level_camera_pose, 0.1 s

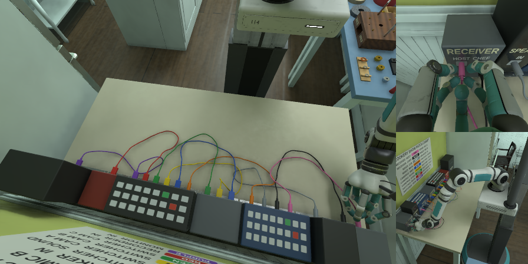R 478 675 -4, -19 55 -82, -47 68 56, 25, tips 0 -28 146, 27 -9 147, 7 10 147, 12 -17 93, -12 -4 147. Base. Camera 735, -6 91 41, 100 7 0
R620669249481555418453568556025t500500500i500500500m500500500r500500500l500500500 B500500500

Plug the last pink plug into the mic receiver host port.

R620668249481554418453568556024i500500499
